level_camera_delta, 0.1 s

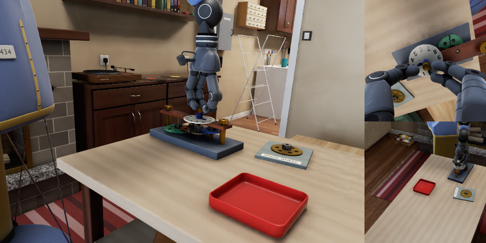R 67 170 777, 1 100 0, -38 0 93, 24, tips 0 -24 159, 15 23 160, -15 23 160. Camera 278, 1 26 97, 100 -4 0

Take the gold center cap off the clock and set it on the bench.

R500500500500500500498t500503500i500498500m500498500
